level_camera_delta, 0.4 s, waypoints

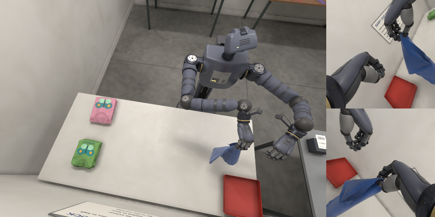R 430 832 161, -13 90 -42, 18 -39 -90, 0, tips 16 44 122, 21 58 124, 4 59 125, -13 55 122, -27 57 110. L 575 841 117, -22 91 -36, 71 40 58, 0, tips 15 -42 123, 21 -54 125, 5 -54 125, -13 -52 122, -27 -54 109. Base. Camera 1298, 0 91 42, 100 -1 0

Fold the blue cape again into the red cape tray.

R471500508502516498500t501505498i499495499m500499499r500501500l500500500 L501516516512490511511t500509501i500494500m499494500r500492500l500492500 B500500500
